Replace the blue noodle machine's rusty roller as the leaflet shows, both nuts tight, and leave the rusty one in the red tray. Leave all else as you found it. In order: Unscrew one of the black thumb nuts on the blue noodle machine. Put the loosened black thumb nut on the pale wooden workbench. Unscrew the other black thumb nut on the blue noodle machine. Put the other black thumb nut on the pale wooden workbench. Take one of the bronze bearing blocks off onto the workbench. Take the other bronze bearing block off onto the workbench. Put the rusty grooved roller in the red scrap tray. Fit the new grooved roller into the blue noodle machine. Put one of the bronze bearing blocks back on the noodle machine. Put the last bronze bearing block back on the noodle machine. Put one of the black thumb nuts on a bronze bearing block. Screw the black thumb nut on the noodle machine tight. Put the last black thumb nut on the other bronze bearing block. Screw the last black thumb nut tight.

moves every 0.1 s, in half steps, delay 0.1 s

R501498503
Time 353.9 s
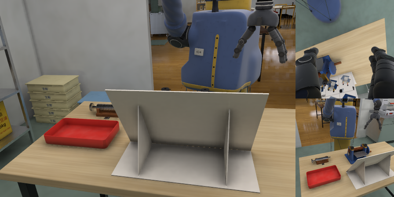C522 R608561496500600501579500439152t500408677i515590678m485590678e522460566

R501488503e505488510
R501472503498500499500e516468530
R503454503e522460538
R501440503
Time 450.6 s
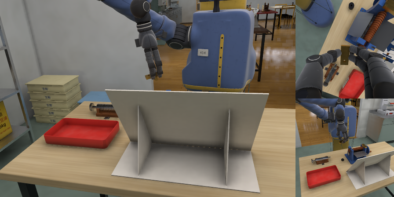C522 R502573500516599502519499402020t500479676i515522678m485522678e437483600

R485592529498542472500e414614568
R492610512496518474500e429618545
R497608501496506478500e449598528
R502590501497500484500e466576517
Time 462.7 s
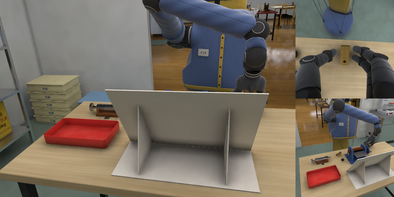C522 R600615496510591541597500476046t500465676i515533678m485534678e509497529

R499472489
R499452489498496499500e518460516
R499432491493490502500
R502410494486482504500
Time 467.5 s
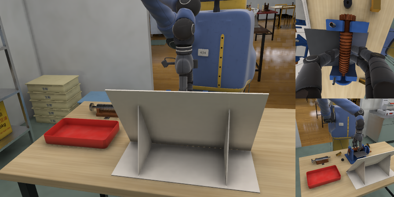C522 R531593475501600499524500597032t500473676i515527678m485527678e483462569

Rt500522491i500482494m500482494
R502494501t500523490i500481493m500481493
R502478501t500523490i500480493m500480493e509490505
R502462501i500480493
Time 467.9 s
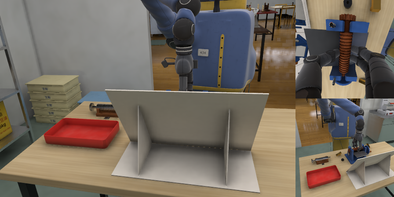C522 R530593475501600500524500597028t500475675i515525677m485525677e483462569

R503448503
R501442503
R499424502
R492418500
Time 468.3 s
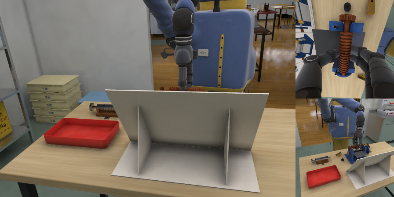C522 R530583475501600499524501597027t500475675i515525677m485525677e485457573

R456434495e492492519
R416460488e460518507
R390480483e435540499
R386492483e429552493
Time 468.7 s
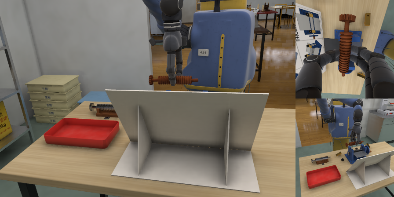C522 R517572473501600499524501597027t500475675i515525677m485525677e482455578

R387496486e447542496
R389494486e471522499
R389490486e484514499
R387492486e475526492
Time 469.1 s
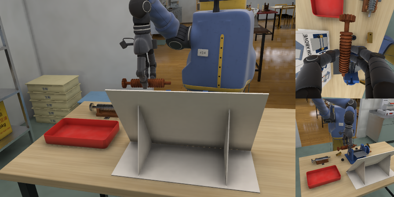C522 R494572469501600499524500597027t500475675i515525677m485525677e469463579

R385494485e468536488
R383496485e478530485
R388494484e491522482
R390492485499502504500e496520478
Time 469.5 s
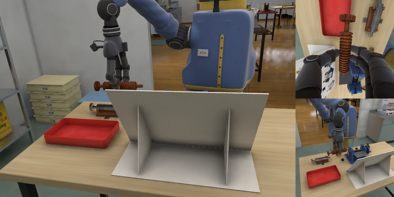C522 R465572465502600500524500597027t500475675i515525677m485525677e463469579

R392494485e500522473
R393504486e500528466
R404526485
R418546487e471562466
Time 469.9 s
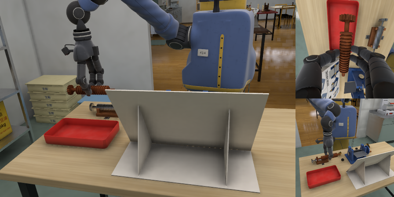C522 R440574462501600500524500597027t500475675i515525677m485525677e462473575

R444566493
R466580496
R486576498
R500568500e462562486
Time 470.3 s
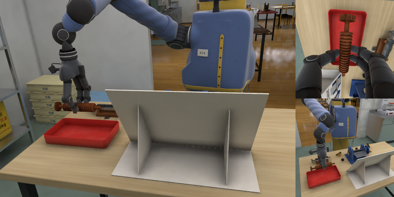C522 R429589460501600500524500597027t500475675i515525677m485525677e455485570

R504550501
R502532501
R504510501
R506496502
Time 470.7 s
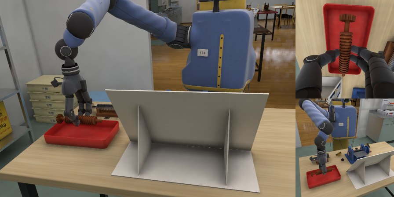C522 R428603460500600499524501597027t500475675i515525677m485525677e449494570

hold
hold
R503510505502498501500
R501528509
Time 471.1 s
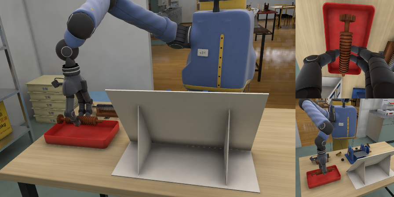C522 R428603460500600499524501597027t500475675i515525677m485525677e448494570

R502540507
R501542503
R502534501
R504522501e488534490
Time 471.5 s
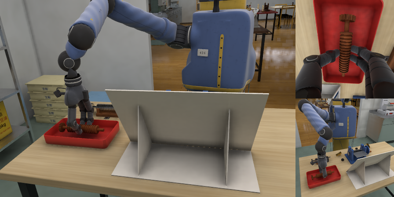C522 R428614461500600500524500597027t500475675i515525677m485525677e446499569

R504504501
hold
hold
R503498503t500518493i500485495m500485495
Rt500506499i500495499m500495499
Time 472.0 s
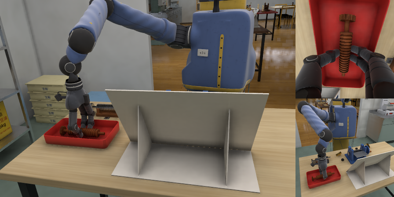C522 R428616461500600500523500597027t500475675i515525677m485525677e444503569

Rt500499500i500501500m500501500
Rt500498500i500502500m500502500
Rt500498500i500503500m500503500
Rt500497500i500504500m500504500
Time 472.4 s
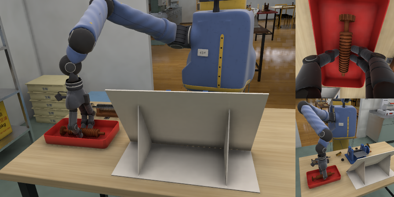C522 R428616461500600500523500597032t500472676i515527678m485527678e444503569

Rt500493500i500506500m500506500
Rt500493500i500505500
R502496501m500504500
Rt500498500i500502500
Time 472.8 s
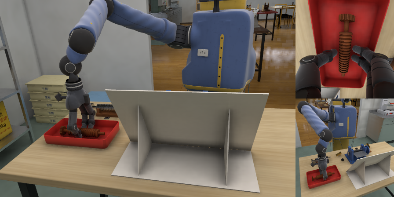C522 R428616461500600500523500597045t500465676i515533678m485532678e444503569

R502494501t500500501
R502480501t500500501
R504462501
R504440501
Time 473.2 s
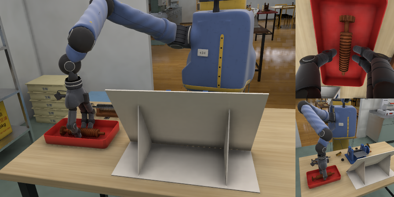C522 R428614461500600500523500597047t500465677i515534678m485534678e444502569

R505430506
R509428526
R516440551
R521462580e470468570
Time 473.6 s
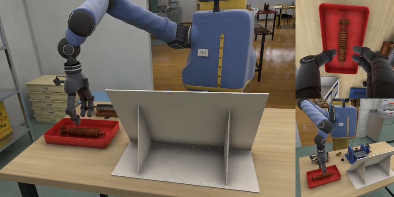C522 R429600465500600500523501597047t500464677i515534678m485534678e446495573

R527486601
R529498608
R529500609
R528498605e461498586
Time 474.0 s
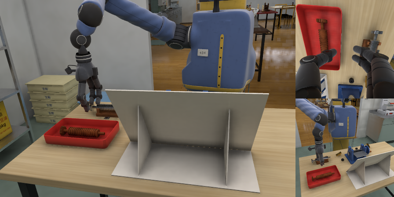C522 R435597487499600499523501597047t500464677i515534678m485534678e436489594

R528498599e467500580
R526504585e472508564
R519512567e477512547
R511520539
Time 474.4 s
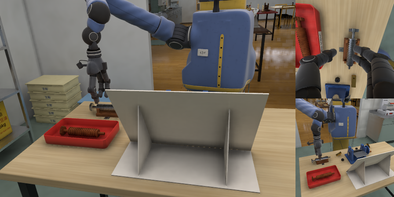C522 R440598507499600499523501597047t500465677i515534678m485534678e428488613

R505524516
R505516506
hold
hold
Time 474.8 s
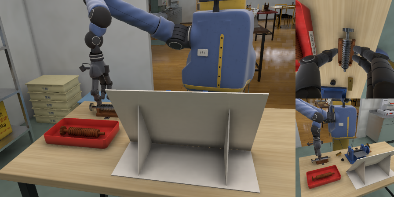C522 R441602511500600500523500597047t500465677i515534678m485534678e426491617

hold
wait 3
R502496501
hold
hold
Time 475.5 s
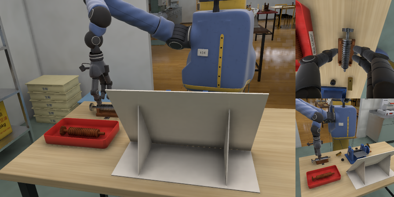C522 R441602511500600500523500597047t500465677i515534678m485534678e426491617

R503512505
R503526509
R504534508
R505534506
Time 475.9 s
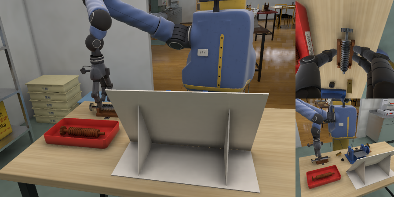C522 R441606512500600500523500597047t500465677i515534678m485534678e425492617

R503532503
R502526501
R503514499
Ri500496500
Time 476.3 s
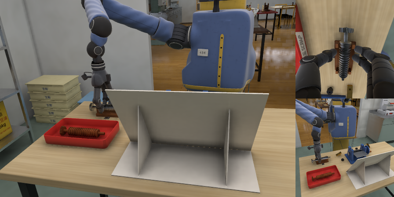C522 R441613512500600500524500597049t500465677i515537678m485534678e423496616

hold
Ri500495500
Rt500504500i500498500m500497501
Rt500512500i500499500m500489501
Rm500488500
Rt500503499i500494499m500498499
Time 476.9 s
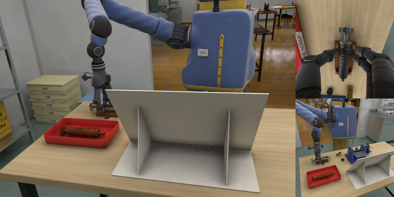C522 R441613512500600500524500597043t500469677i515538679m485531679e423497616

Rt500508496i500485497m500495497
Rt500518491i500478494m500487494
R502494501t500520491i500477494m500485494
R502478501t500522491i500474493m500482494e504492501
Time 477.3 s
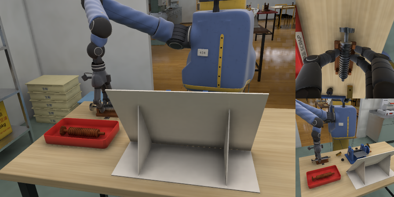C522 R441613512500600500524500597033t500475675i515536678m485526677e423497616

R502458501e508482507
R504430499e511472512
R504406499e515464513
R504396501t500513496i500486497m500488497e520458510
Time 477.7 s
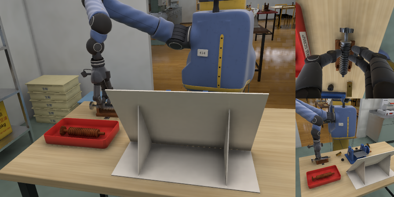C522 R441606512500600500523500597008t500488670i515521675m485516674e424493618

R507388498t500482509i500509506m500512506e527454508
R514408494i500511506m500513506e525462499
R514454496e514482494
hold
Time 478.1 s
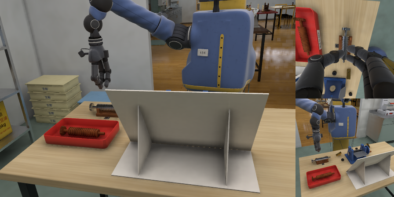C522 R442584512500600499523501597012t500483674i515518677m485518677e430483621

Rt500498501
hold
R504494501
hold
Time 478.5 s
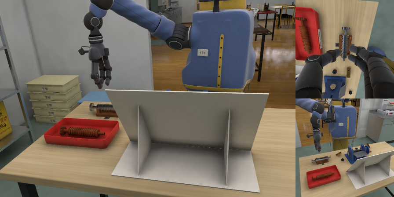C522 R443584511500600500523500597022t500477677i515521678m485522678e430482620

R504496501
hold
hold
hold
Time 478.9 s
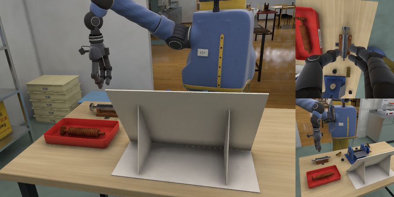C522 R443583511500600500523500597023t500477677i515521678m485522678e431482620

R506510500t500498500i500502500m500502500
R509526499t500490500i500511500m500510500
R511542499t500488500i500512500m500512500
R513550498
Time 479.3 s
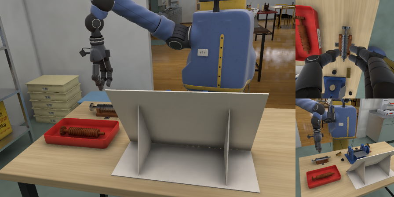C522 R444585511500600500523500597025t500475677i515522678m485523678e430484619

R513552498
R513546498e488524490
R511536499e492518493
R510524501e493514496
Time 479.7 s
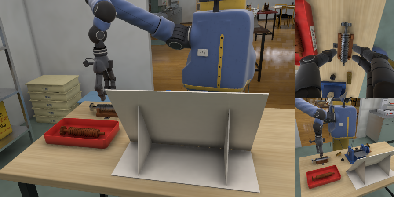C522 R446598510500600500523500597047t500464677i515533678m485534678e427489617

hold
R504500499
hold
hold
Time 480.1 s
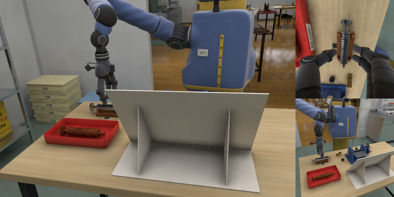C522 R447602510500600500523500597047t500464677i515533678m485534678e427490616

hold
hold
R501496503
hold
hold
R502498501
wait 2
R504510501
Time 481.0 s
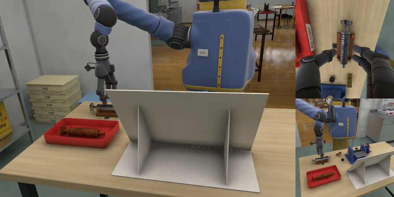C522 R447602511500600500523500597047t500464677i515533678m485534678e427490616

R504526501
R502534501
R502534501
R504532501
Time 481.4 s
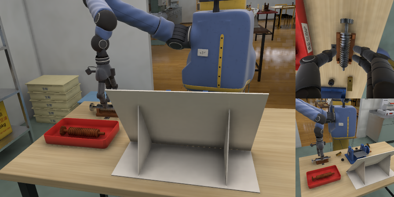C522 R447607510500600500523500597047t500464677i515533678m485534678e425493615

R504524501
R504510501498502499500
hold
hold
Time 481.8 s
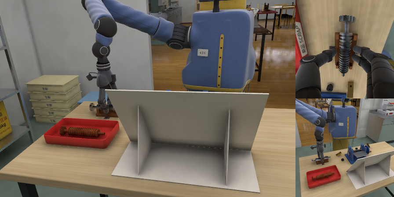C522 R447613510500600500524500597047t500464677i515533678m485534678e424496614

R502498501t500505500i500497500m500496500
Rt500512500i500489500m500488500
Rt500508500i500493500m500493500
Rt500507498i500495499m500495499
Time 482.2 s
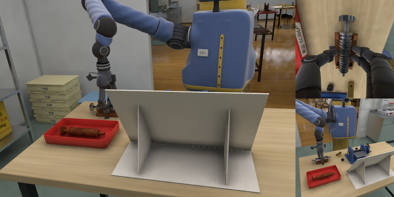C522 R447613510500600499524501597038t500469677i515530678m485530678e424496614

Rt500515494i500489496m500489496
R502496501t500524490i500481494m500481494
R502492501t500525489i500480493m500480493
R502478501t500525490e506488500
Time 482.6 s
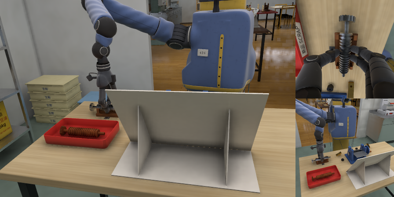C522 R447613510500600499524501597028t500475676i515525677m485525677e424496614

R502458501
R504434501
R506414502501500503500
R506398500
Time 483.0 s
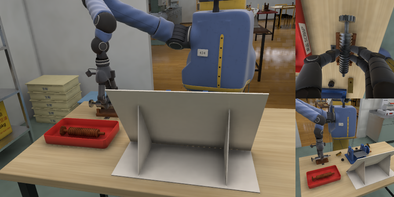C522 R447608510500600499524500597028t500475676i515525677m485525677e425492616

R507384498e527452508
R521384494e533448502
R540390485e543442488
R570416471e559432470
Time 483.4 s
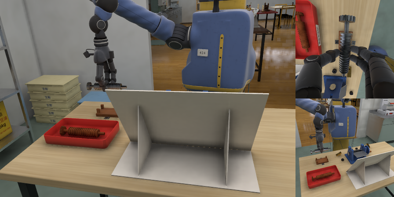C522 R449584510500600499524501597028t500475676i515525677m485525677e431482618

R593444462e560442456
R603472457500498500500e546470445
R606488455e537486440
R608494456e537492436
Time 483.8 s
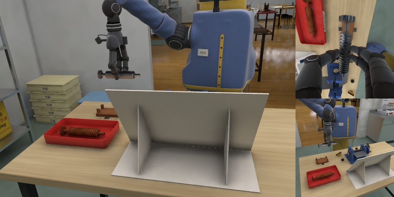C522 R464572503499600500524500597028t500475676i515525677m485525677e443470609

R610494457e539494435
R610494457e542496433
R610492457e544496432
R610492455e549496431
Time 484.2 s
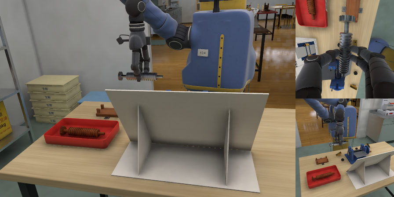C522 R490572492499600500524500597028t500475676i515525677m485525677e453467595

R610494457e552498432
R608494456e554502433
R601492458e555502437
R588496465e548504446
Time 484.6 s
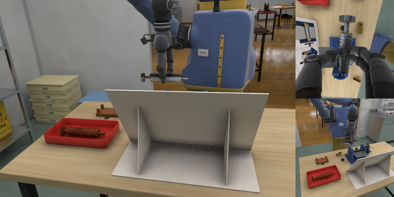C522 R514572482499600500524500597028t500475676i515525677m485525677e466466580

R572502472e538508453
R545510483e518514468
R519518493e502516480
R504512499e495512490
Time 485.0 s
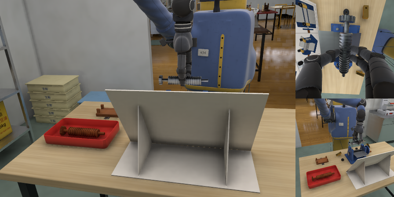C522 R529574475499600500523500597028t500475676i515525677m485525677e474467570

Re497506497
hold
hold
R502510501
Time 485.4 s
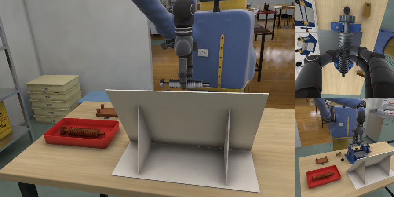C522 R530577475500600500523500597028t500475676i515525677m485525677e474468569

R500532500
R501540498
R503538499500502500500
R504534501e492522485
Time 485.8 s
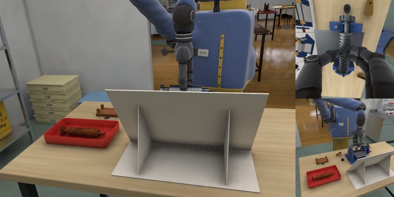C522 R530582475500600500523500597028t500475676i515525677m485525677e472472567

R501530503500500500500e493518487
R503524503e493518487
R504518501e495516490
R502506501e498510493
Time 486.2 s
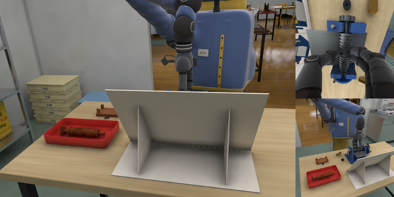C522 R530591475500600500524500597028t500475676i515525677m485525677e470476564

Re499504497
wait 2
R504498501t500513495i500490497m500490497
Rt500499500i500499500m500499500
Rt500498500i500501500m500501500
Rt500498500i500502500m500502500
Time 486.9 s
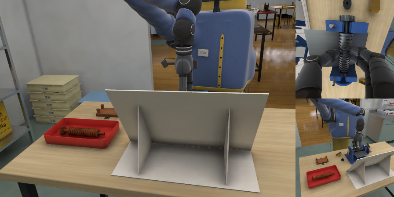C522 R530594475500600500524500597028t500474676i515525677m485525677e470477563

R502500501i500502500m500502500
hold
R502488501i500499500m500500499
R502468501i500499500m500499500
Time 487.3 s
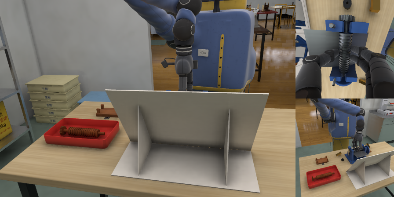C522 R530594475500600500524500597034t500472676i515528677m485528678e470477563

R503448503t500499500m500499500
R503436503i500501500m500501500e514470517
R510434503500504500500m500501500e521468515
R524440505501512503500t500499501i500502501m500502501
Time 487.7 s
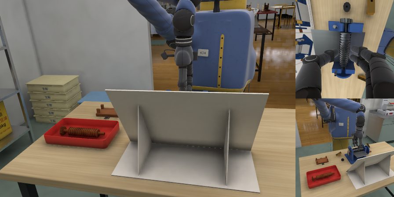C522 R530586475500600500524500597033t500471676i515527677m485527677e472472567

R553456512502526507500e558460495
R590476520505546510500t500499500e586460479
R616488525507560513500e609462467
R621492527508564513500e616470463
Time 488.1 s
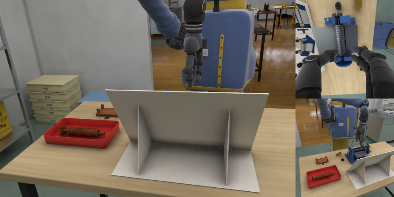C522 R538575477497600501539500592037t500470677i515529678m485529678e484464566

R621492529512564510500e619474468
R623494530512566508500e616482469
R621492527512566508500e601496466
R621492527515568505500e587508464
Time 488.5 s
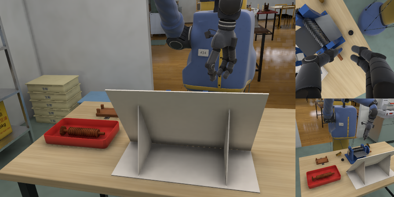C522 R568573484490599513582500558037t500470676i515529678m485529678e510457560

R616504525518568503500e563524459
R609524526520570502500e528556437
R584556520521562498500e495576429
R542594507522550496500e466592429
